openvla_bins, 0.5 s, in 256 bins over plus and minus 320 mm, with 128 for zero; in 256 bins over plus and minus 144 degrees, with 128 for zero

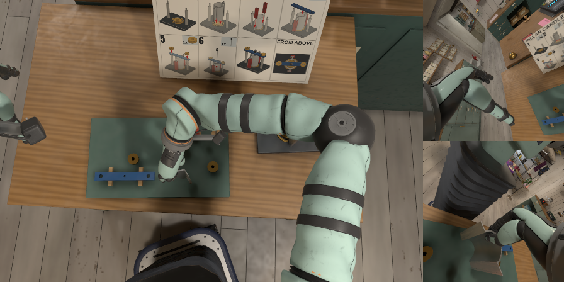R -86 70 841, 0 22 97, -50 84 -19, 0, tips 12 34 104, 17 43 105, 3 44 105. L -271 -52 504, 0 22 98, 33 92 -21, 81, tips 13 10 103, 18 -89 104, 3 -90 105. Base. Camera 1829, 0 -22 -98

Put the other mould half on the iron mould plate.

135 121 112 128 128 130 0 128 128 128 128 128 128 128 128 128 128 128 128 128 128 128 255 128 128 128 128 128 128 128 128 128 128 128 128
